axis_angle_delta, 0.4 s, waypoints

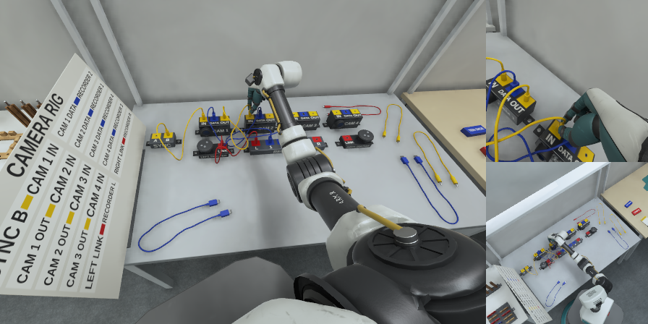R 639 -392 881, 4 20 -98, 99 -13 1, 0, tips 15 36 124, 16 54 126, 6 44 74, -10 41 65, -21 39 59. Base. Head -29 50. Camera 88 -41 1403, 52 -31 -80, -48 -88 3

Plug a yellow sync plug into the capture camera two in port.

position: -0.3 0.1 -2.1; rotation: 0.13 0.99 0.06 0.5; thumb: 0.1 0.7 -0.2; index: 0.2 -0.8 -0.3; middle: 0.0 0.0 -0.4; ring: 0.0 0.0 -0.4; little: 0.0 0.1 -0.3
base: 0.0 0.0 0.0
